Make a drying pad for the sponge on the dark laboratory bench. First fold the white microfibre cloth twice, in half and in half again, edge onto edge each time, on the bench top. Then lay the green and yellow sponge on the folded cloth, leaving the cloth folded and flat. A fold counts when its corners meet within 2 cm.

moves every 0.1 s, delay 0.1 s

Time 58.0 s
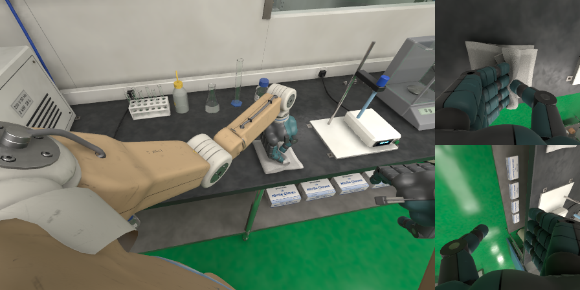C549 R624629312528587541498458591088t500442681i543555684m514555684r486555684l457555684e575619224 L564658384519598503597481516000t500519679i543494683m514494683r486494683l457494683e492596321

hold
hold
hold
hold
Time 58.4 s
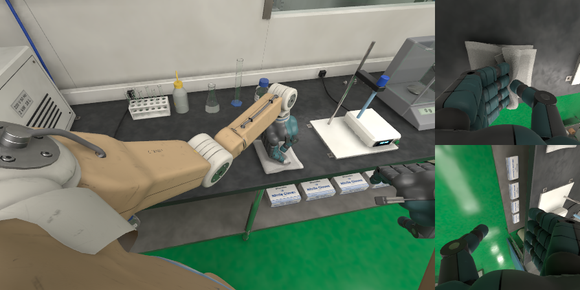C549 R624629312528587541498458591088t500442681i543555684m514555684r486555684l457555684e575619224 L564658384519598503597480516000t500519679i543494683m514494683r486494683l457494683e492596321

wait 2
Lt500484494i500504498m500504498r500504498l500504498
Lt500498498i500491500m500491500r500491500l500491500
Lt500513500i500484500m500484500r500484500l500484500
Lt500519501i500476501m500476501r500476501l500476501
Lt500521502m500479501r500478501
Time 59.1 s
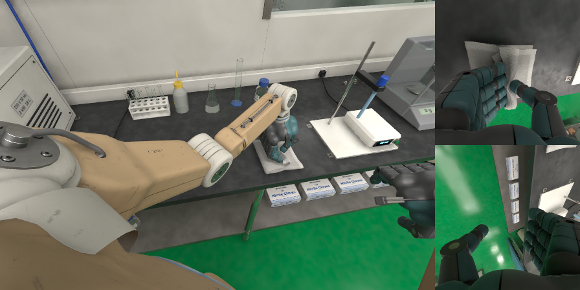C549 R624629312528587541498458591088t500442681i543555684m514555684r486555684l457555684e575619224 L564658384519598503597480516012t500521679i543484683m514484683r486484683l457484683e492596321

Lt500513501i500486500m500485500l500486500
Li500493500m500493500r500493500l500493500
hold
hold
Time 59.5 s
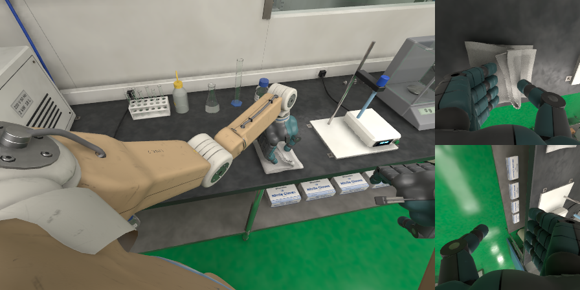C549 R624629312528587541498458591088t500442681i543555684m514555684r486555684l457555684e575619224 L564658384519598503597480516044t500536680i543466684m514466684r486466684l457466684e492596321

hold
hold
hold
hold
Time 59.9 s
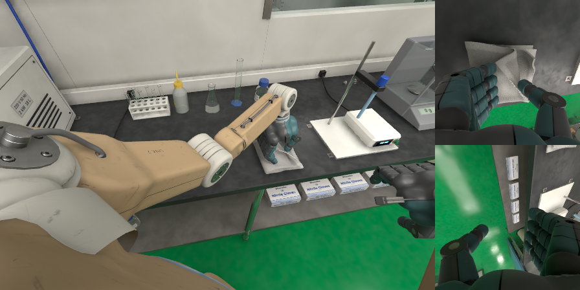C549 R624629312528587541498458591088t500442681i543555684m514555684r486555684l457555684e575619224 L564658384519598503597480516045t500537680i543466684m514466684r486466684l457466684e492596321

hold
hold
hold
L504497499500501499500t500504500i500496500m500496500r500496500l500496500
L510496500500500497500t500509500i500490500m500490500r500490500l500490500
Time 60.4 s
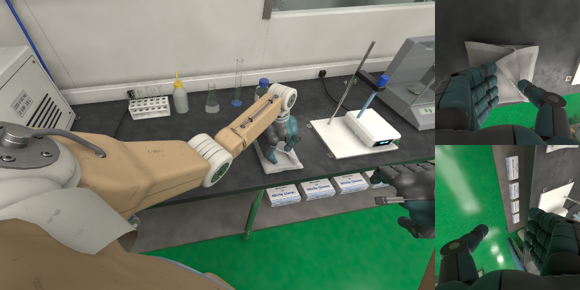C549 R624629312528587541498458591088t500442681i543555684m514555684r486555684l457555684e575619224 L564658384519598503597480516045t500537680i543466684m514466684r486466684l457466684e492596321

L516496501501500496500t500515500i500485500m500485500r500485500l500485500
L520496502501500496500t500517500i500484500m500484500r500484500l500484500
L522495503501500496500
L522495503501500496500
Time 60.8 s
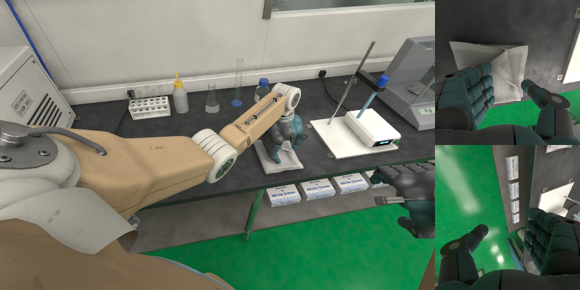C549 R624629312528587541498458591088t500442681i543555684m514555684r486555684l457555684e575619224 L571657385524597503596476516068t500547680i543453684m514453684r486453684l457453684e496592323

L522496502501500496500
L521495502501500496500
L520494502501500496500
L517492501501499496500
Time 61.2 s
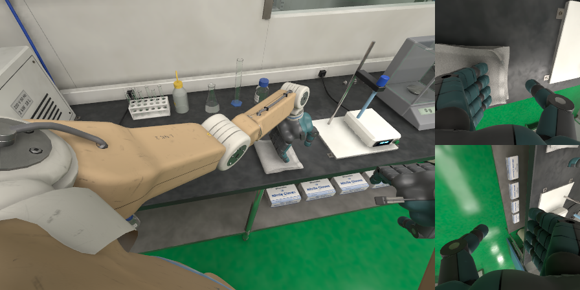C549 R624629312528587541498458591088t500442681i543555684m514555684r486555684l457555684e575619224 L582656387529595504594470515082t500555680i543447684m514447684r486447684l457447684e502583325

L509480499502499499500
L500468497501500502500
L486467497501500503500
L473474497501500503500
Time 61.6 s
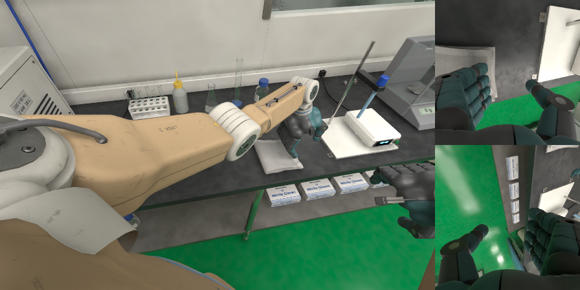C549 R624629312528587541498458591088t500442681i543555684m514555684r486555684l457555684e575619224 L588649388531595506594469515083t500556680i543447684m514447684r486447684l457447684e506577326

L462484497500500504500
L454491498500500504500
L448498498500500504500
L446501498500499505500
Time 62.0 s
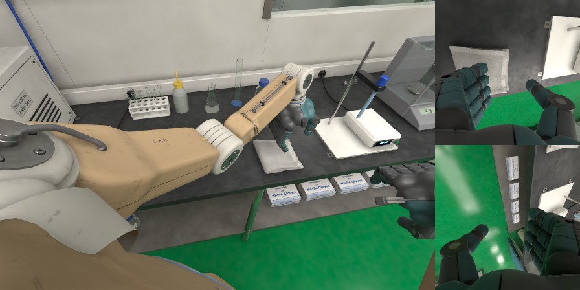C549 R624629312528587541498458591088t500442681i543555684m514555684r486555684l457555684e575619224 L573641387526596508595473516083t500556680i543447684m514447684r486447684l457447684e496590325

L446501498500499505500
L446500498500500505500
L446500498500500505500
L446500498500500505500
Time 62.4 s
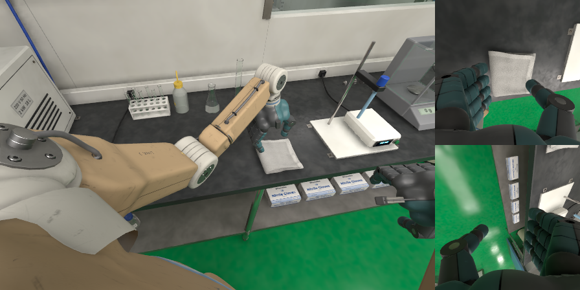C549 R624629312528587541498458591088t500442681i543555684m514555684r486555684l457555684e576619224 L550641387520598509596479516083t500556680i543447684m514447684r486447684l457447684e482600323

L446500498500500505500
L446500498500500505500
L446500499500500505500
L447500499500500505500
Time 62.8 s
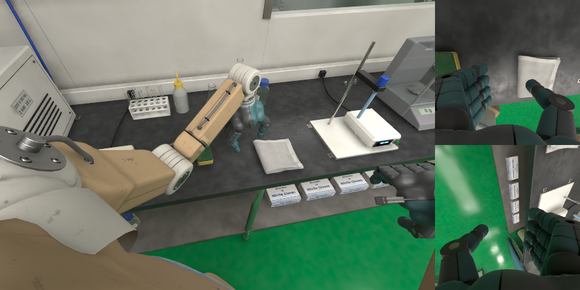C549 R624629312528587541498458591088t500442681i543555684m514555684r486555684l457555684e576619224 L527641387513599511597485517083t500556680i543447684m514447684r486447684l457447684e466606322

L447500498500500505500
L447501498500500505500
L450504498501499505500
L455509498501499505500
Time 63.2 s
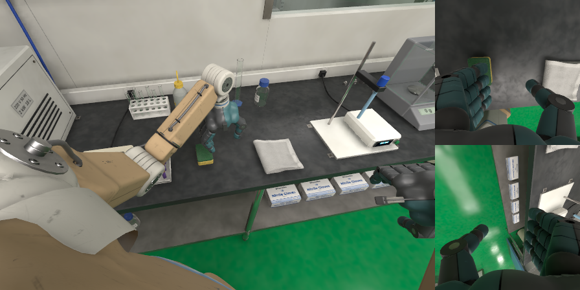C549 R625629312528587541498458591088t500442681i543555684m514555684r486555684l457555684e576619224 L504642387507599511598492517083t500556680i543447684m514447684r486447684l457447684e447608322

L463513497500500505500
L472514498500500505500
L483510498501500504500
L492504498
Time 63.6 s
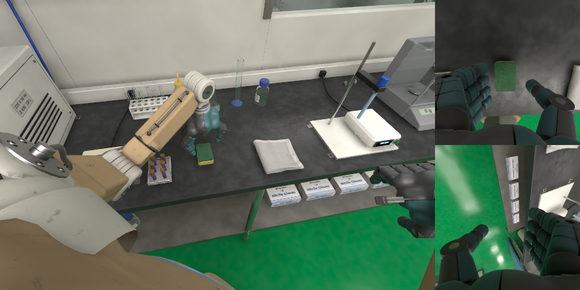C549 R625629312528587541498458591088t500442681i543555684m514555684r486555684l457555684e577619225 L487648387500599512599498517083t500556680i543447684m514447684r486447684l457447684e435608319

hold
L500498499
hold
L500504499
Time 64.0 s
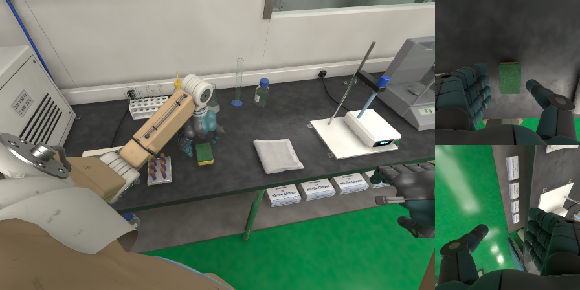C549 R625629312528587541498458591088t500442681i543555684m514555684r486555684l457555684e577619225 L485650387498599513599500517083t500556680i543447684m514447684r486447684l457447684e434608318

L499516498
L499525498
L499527498
L500521498
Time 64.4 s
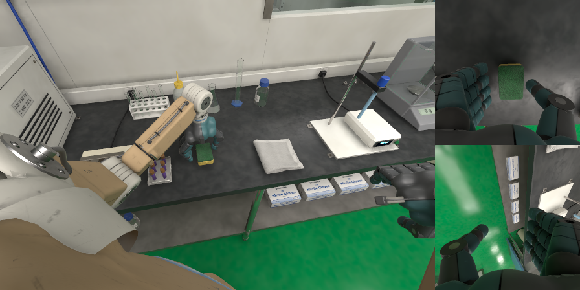C549 R625629312528587541498458591088t500442681i543555684m514555684r486555684l457555684e577619225 L485658387498599513599500517083t500556680i543447684m514447684r486447684l457447684e435610315

L500509498
hold
hold
hold
L500498499
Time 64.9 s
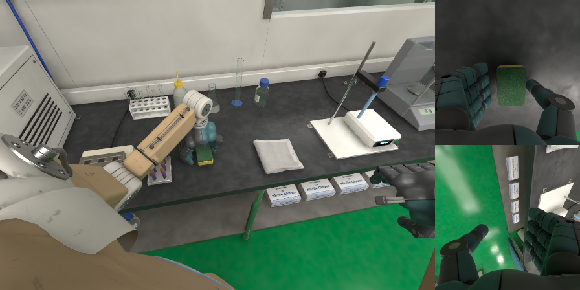C549 R625629312528587541498458591088t500442681i543555684m514555684r486555684l457555684e577619225 L485663387498599513599500517083t500556680i543447684m514447684r486447684l457447684e436612313

hold
L501498499
hold
L501498499
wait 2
